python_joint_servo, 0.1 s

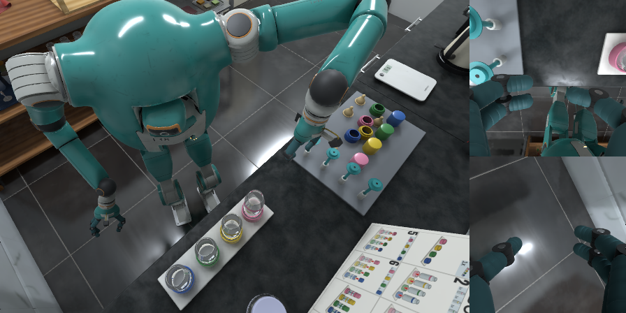R joints -18 24 -21 92 149 45 -36, 148 -386 465, 35 -37 -86, -15 -93 34, 61, tips 0 -39 145, 12 39 146, -12 39 146. L joints 88 99 -62 135 -78 83 -14, 345 296 954, 1 -1 -100, 31 -95 1, 35, tips 0 29 129, 12 -23 131, -12 -23 130. Torso joints 438. Base. Camera 598 -35 1536, -46 23 -86, 41 91 3
right.servo_j([-0.317, 0.424, -0.366, 1.613, 2.595, 0.780, -0.636])
right.gripper.move(0.061)
right.move_thumb(0.000, -0.039, 0.145)
right.move_index(0.012, 0.039, 0.146)
right.move_middle(-0.012, 0.039, 0.146)
left.servo_j([1.528, 1.728, -1.091, 2.364, -1.366, 1.444, -0.237])
left.gripper.move(0.035)
left.move_thumb(0.000, 0.029, 0.129)
left.move_index(0.012, -0.023, 0.131)
left.move_middle(-0.012, -0.023, 0.130)
torso.move(0.438)
base.move(0.000, 0.000, 0.000)

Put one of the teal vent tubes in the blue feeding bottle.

right.servo_j([-0.317, 0.424, -0.366, 1.613, 2.596, 0.781, -0.636])
left.servo_j([1.472, 1.854, -1.098, 2.375, -1.355, 1.387, -0.356])
left.gripper.move(0.030)
left.move_thumb(0.000, 0.024, 0.129)
left.move_index(0.012, -0.023, 0.130)
